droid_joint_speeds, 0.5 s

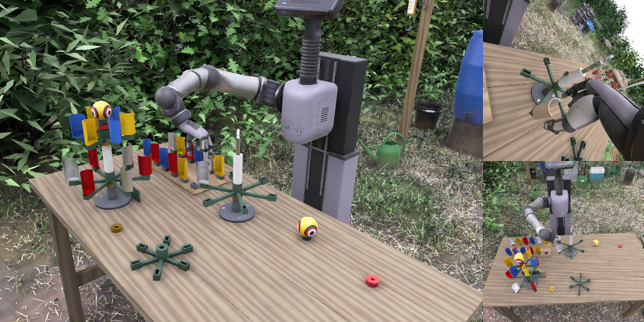R joints 110 24 68 61 -30 -87 -89, 523 -35 188, -1 0 -100, -51 86 0, 36, tips 12 6 105, 13 72 106, 5 36 62, -9 34 55. Torso joints 673. Base. Camera 1212 907 686, -62 -67 -41, -74 67 2

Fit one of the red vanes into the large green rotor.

[0.15, 0.89, -0.15, 0.59, -0.26, 0.24, 0.24, 0.56, 0.000, 0.000, 0.000, 0.000, 0.000, 0.000, 0.000, 0.000, 0.000, 0.000, 0.000, 0.000, 0.002, 0.000, 0.000, 0.000]
